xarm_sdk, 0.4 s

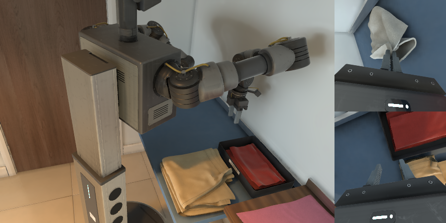R 474 -233 192, 0 0 -100, -49 -87 0, 50. L 639 213 86, 59 32 -74, -65 -36 -67, 4. Base. Camera -524 -747 924, 60 57 -56, 71 -70 5
right.set_servo_cartesian([473.6, -232.6, 191.9, 179.8, -0.1, -29.5])
right.set_gripper_position(387)
left.set_servo_cartesian([639.1, 213.5, 86.0, -137.9, 0.0, -61.1])
left.set_gripper_position(31)
base.move(0.0, 0.0, 0.0)

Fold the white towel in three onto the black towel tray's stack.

right.set_servo_cartesian([472.2, -236.5, 192.2, 179.8, -0.1, -29.6])
left.set_servo_cartesian([651.3, 173.8, 86.2, -137.9, 0.1, -64.9])
left.set_gripper_position(14)
base.move(0.0, 0.0, 2.9)
